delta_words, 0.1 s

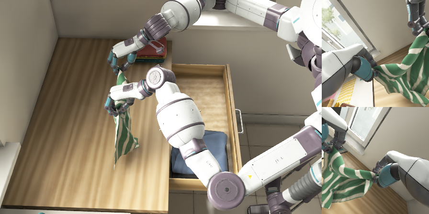R -162 1117 1230, -24 97 -1, -95 -24 -20, 0, tips 22 53 151, 33 68 154, 5 64 152. L -158 1145 1027, -24 97 0, 97 24 3, 0, tips 21 -50 151, 28 -69 154, 6 -65 152. Base. Camera 1618, 1 74 67, 100 -1 0

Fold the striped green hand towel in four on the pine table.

R left 12 up 30 away 1 tipleft 2t503526488i496481492m501495497 L left 13 up 30 tipnear 1 cw 1 tipleft 2t504474488i501520491m501504498 B500500500
